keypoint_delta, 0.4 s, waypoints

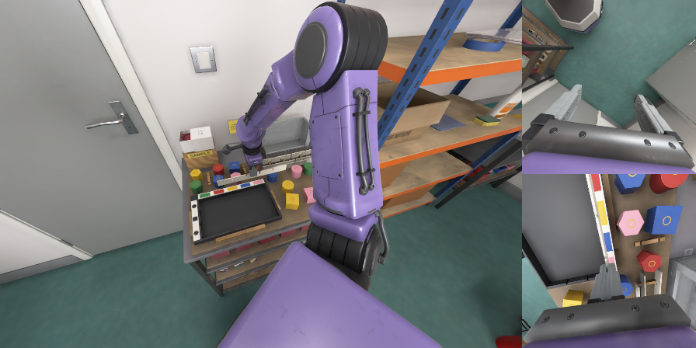R -32 504 486, 0 100 6, -30 -5 95, 2. L -548 279 -149, 0 100 0, -64 0 -77, 94. Base. Head -50 47. Camera 1379, 0 73 69, 100 0 0

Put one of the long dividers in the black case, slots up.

R434520424503498495506501486 L500500500500501500500500500 B500500500
